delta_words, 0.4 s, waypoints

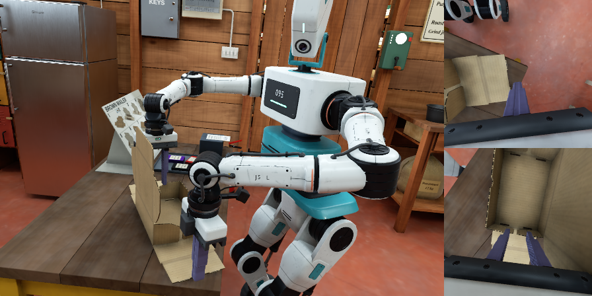R -182 465 919, 2 100 -7, -88 -1 -47, 43. L -14 504 558, -2 100 2, 47 3 -88, 0. Base. Camera 541, 3 34 94, 100 -8 0

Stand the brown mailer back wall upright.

R left 1 down 14 away 2 tipaway 1 tipright 1 open 3 L left 3 down 7 tipaway 0 B500500500
